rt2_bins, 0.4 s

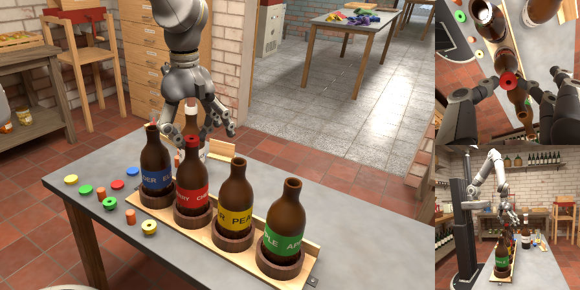R 446 -260 254, 6 -2 -100, 95 -32 6, 34, tips 0 -28 175, 30 94 176, 0 29 178, -30 94 176. Camera -15 -685 612, 68 51 -52, 61 -79 3

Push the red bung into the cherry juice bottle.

0 130 130 147 128 128 128 166 128 119 128 128 142 121 128 136 129 128 142 121
